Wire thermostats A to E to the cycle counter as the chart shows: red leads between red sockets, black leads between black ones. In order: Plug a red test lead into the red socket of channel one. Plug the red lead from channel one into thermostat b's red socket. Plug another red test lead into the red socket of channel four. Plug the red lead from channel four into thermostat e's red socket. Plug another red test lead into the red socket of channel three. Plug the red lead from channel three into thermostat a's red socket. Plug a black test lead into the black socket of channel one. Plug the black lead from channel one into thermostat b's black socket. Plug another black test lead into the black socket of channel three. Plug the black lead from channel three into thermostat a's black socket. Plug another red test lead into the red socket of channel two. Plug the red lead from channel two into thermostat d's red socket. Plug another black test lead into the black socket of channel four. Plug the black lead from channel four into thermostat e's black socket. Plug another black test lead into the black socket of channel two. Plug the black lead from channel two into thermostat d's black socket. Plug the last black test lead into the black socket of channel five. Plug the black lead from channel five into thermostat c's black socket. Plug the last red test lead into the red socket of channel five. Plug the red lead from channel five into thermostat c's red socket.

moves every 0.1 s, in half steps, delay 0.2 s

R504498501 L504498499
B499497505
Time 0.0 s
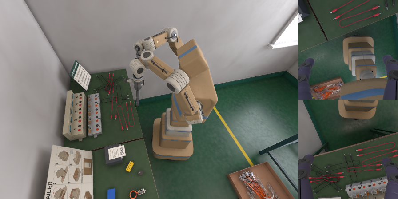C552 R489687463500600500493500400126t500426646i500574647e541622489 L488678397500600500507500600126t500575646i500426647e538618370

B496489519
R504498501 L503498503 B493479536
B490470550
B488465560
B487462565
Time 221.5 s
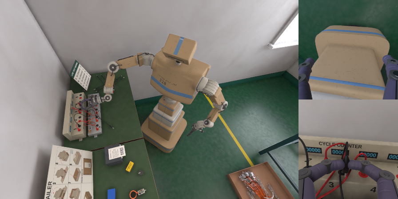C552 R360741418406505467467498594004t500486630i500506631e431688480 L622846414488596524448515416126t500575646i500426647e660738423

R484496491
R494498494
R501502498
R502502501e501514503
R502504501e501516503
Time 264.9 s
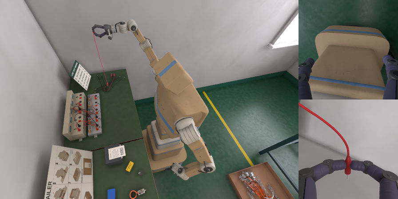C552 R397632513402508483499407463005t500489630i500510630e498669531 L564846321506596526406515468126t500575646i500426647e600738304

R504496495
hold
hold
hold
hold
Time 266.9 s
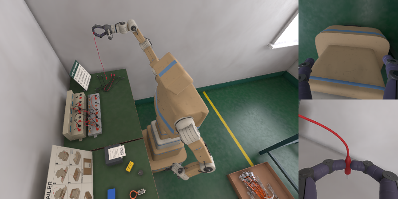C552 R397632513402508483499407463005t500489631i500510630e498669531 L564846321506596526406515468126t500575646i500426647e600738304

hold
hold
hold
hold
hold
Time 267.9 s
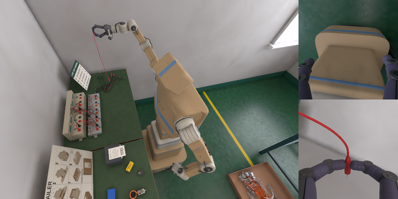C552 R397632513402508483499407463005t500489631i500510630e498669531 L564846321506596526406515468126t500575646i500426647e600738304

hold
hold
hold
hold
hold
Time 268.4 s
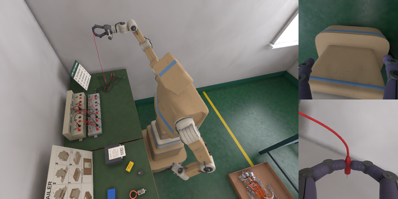C552 R397632513402508483499407463005t500489631i500510630e498669531 L564846321506596526406515468126t500575646i500426647e600738304

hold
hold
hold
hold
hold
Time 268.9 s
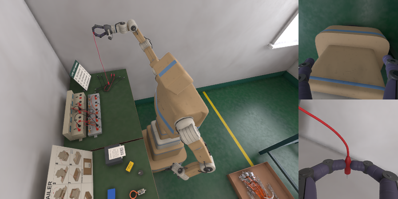C552 R397632513402508483499407463005t500488631i500510630e498669531 L564846321506596526406515468126t500575646i500426647e600738304

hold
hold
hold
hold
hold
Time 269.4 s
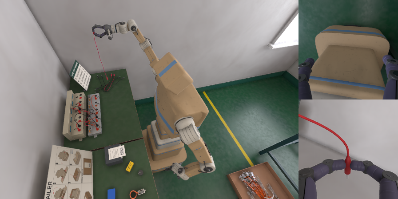C552 R397632513402508483499407463005t500488631i500510630e498669531 L564846321506596526406515468126t500575646i500426647e600738304

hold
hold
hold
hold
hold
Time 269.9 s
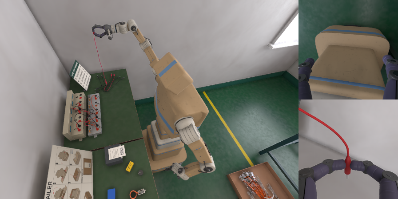C552 R397632513402508483499407463005t500488631i500510630e498669531 L564846321506596526406515468126t500575646i500426647e600738304

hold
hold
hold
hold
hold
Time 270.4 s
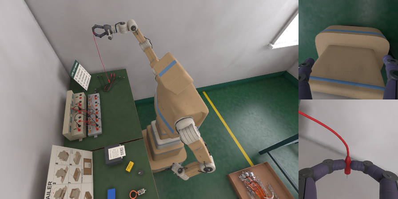C552 R397632513402508483499407463005t500488631i500510630e498669531 L564846321506596526406515468126t500575646i500426647e600738304

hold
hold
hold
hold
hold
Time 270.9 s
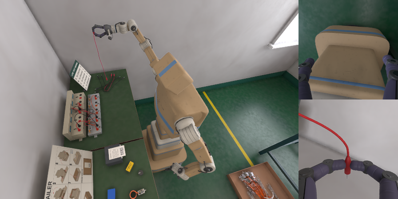C552 R397632513402508483499407463005t500488631i500510630e498669531 L564846321506596526406515468126t500575646i500426647e600738304

B500500501
B497504509
B490510523
R508492494499500502500 B483516539
B478521551
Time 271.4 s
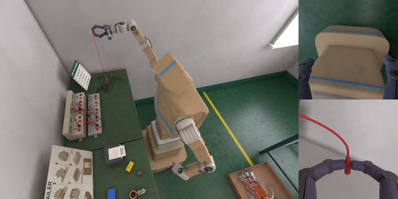C552 R396633511402508481500407463005t500488631i500510630e497669530 L565845321506596526407515467126t500575646i500426647e601738304

B474525561
B472527566
B471527569
R502498501 B472526566
B476523557
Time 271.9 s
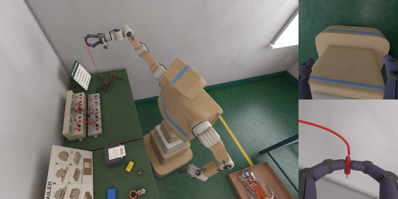C552 R393632471408507463507407464005t500488631i500510630e488669510 L596846318501596527415515450126t500575646i500426647e634738309

B481519545
B487513530
B494506514
hold
hold
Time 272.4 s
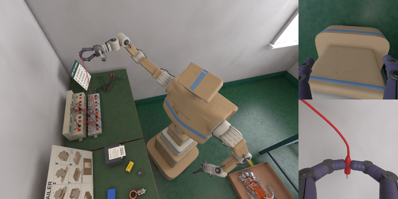C552 R397632432416507446514407466005t500488631i500510630e482669489 L625846321496596526426515434126t500575646i500426647e664738319

hold
hold
hold
hold
hold
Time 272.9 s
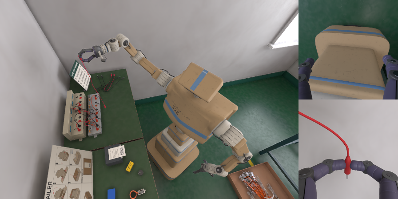C552 R396632431417507445514407466005t500488631i500510630e482669488 L625845321496596526426515434126t500575646i500426647e665738320

hold
hold
R513492498493500496500
R525490496484502491500
R540494492475502486500
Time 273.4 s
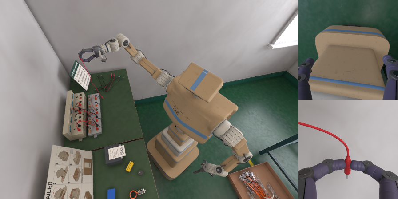C552 R396632431417507445514407466005t500488631i500510630e482669488 L625846321496596526426515434126t500575646i500426647e665738320

R552500488470502484500
R564510485468502481500
R569522483468502481500
R572534480468500481500
R576546479467500479500
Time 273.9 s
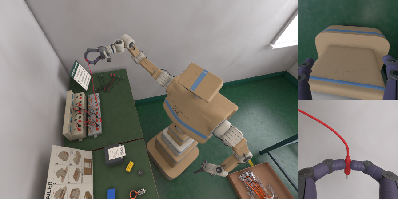C552 R407633429416505446501401489005t500488631i500510630e484672491 L625846321496596526426515434126t500575646i500426647e665738320

R575558478469500479500
R570566479469500479500
R561574480470500477500
R548574482471500478500e530540518
R530556487478500484500e522534511
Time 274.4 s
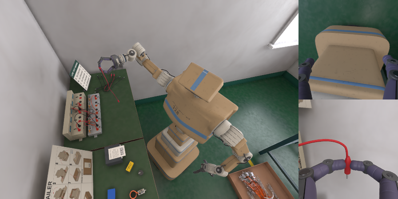C552 R426647424416504446483403519005t500488631i500510630e492681498 L625846321496596526426515434126t500575646i500426647e665738320

R513536492485500489500e521520513
R506526494490500492500e528506518
R503516497495500496500e537486521
R503504499e534478520
Re518484510
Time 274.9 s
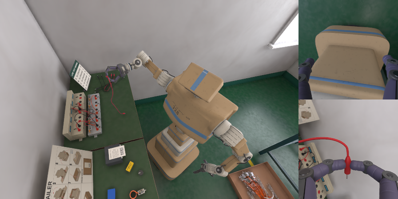C552 R433661421416505446471412537005t500488631i500510630e499688502 L626845321496596526426515434126t500575646i500426647e665738320

R503496499500498500500
hold
hold
hold
hold
